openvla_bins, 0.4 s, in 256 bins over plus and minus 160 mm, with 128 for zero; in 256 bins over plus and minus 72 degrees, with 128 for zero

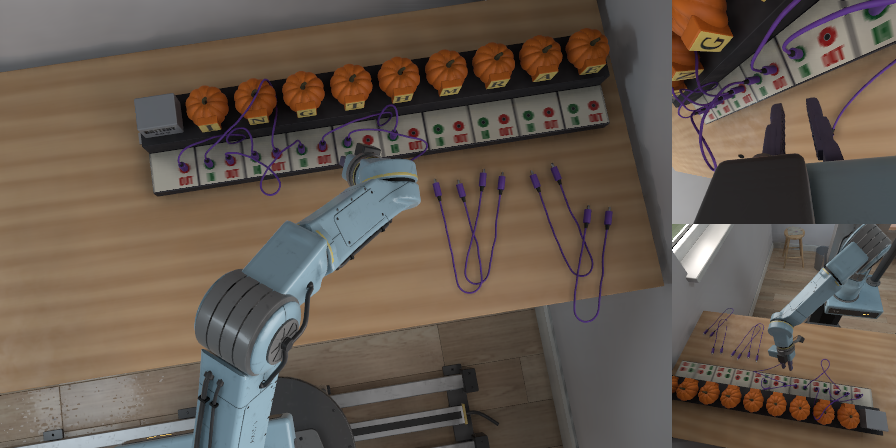R 21 -109 1119, -31 -28 91, 92 14 35, 23. Base. Camera 1200, 0 -15 -99

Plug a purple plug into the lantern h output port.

126 134 122 78 112 144 134 128 128 128
